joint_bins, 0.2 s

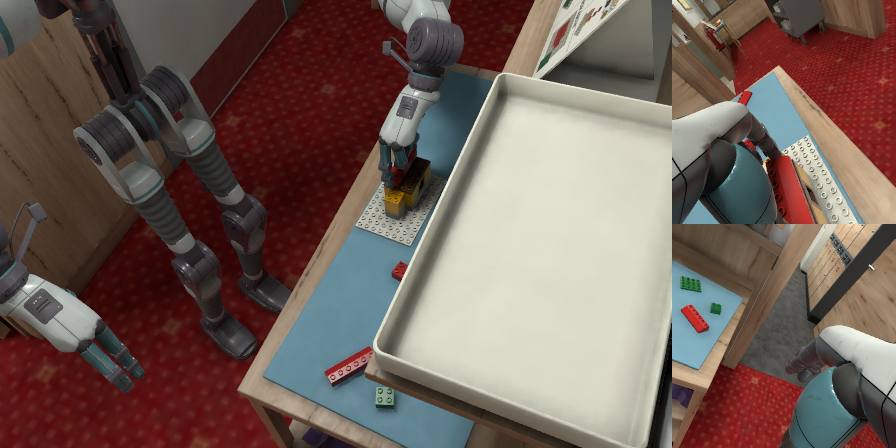R joints -32 66 30 136 49 -63 34, 428 -435 249, 1 1 -100, 100 1 1, 119, tips 21 -14 152, 30 130 154, 6 130 155. L joints 39 59 -51 108 88 -58 -48, 518 223 107, 0 -1 -100, -17 99 -1, 60, tips 22 -4 153, 22 -113 155, 9 -56 79. Torso joints 568. Base. Camera 1048 -470 1096, -44 40 -80, 78 62 -12

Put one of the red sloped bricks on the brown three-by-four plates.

128 128 128 128 128 128 128 255 128 128 128 128 128 128 128 128 128 127 127 128 127 128 129 127 96 128 128 128 128 128 128 128 128 128 128 128 128 128
